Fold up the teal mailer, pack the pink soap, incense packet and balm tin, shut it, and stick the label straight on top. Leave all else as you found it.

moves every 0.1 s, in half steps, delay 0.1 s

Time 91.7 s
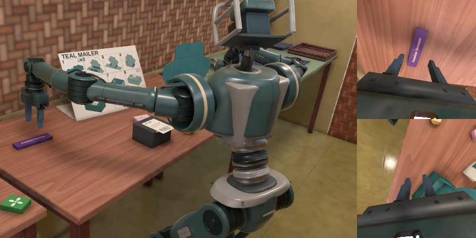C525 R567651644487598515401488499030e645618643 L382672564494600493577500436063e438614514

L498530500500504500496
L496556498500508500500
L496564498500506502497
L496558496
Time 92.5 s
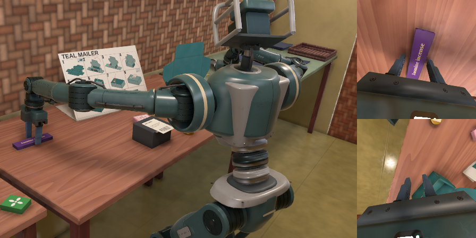C525 R567651644487598515401488499030e645618643 L381690564494600493574500433056e438622516

hold
L500500500500500500497
hold
L500500500500500500497
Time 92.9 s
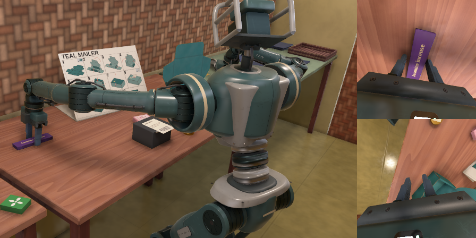C525 R567651644487598515401488499030e645618643 L381691564494600494574500433050e438622516

hold
L502500500500500500497
hold
L500500500500500500497
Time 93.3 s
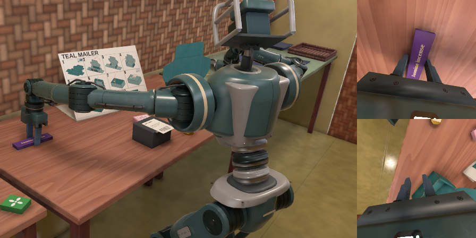C525 R567651644487598515401488499030e645618643 L381691564494600494574500433044e438622516

hold
L500500500500500500497
hold
L500500500500500500497
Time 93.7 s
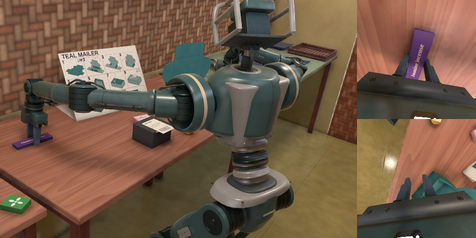C525 R567651644487598515401488499030e645618643 L381691564494600494574501433038e438622516

hold
L500496500
L500476500
L504454502
L526450507500502502500
L555460512500504502500
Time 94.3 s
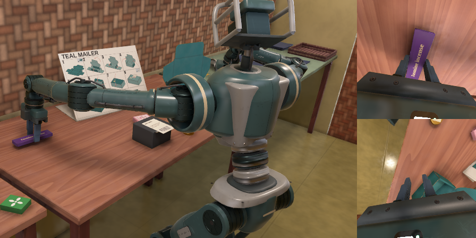C525 R567651644487598515401488499030e645618643 L381686564494600494574501433038e438620515

L583462516500508502500
L605456519502510502500
L615452519502512502500e504476452
L617450517500512502500e504474466
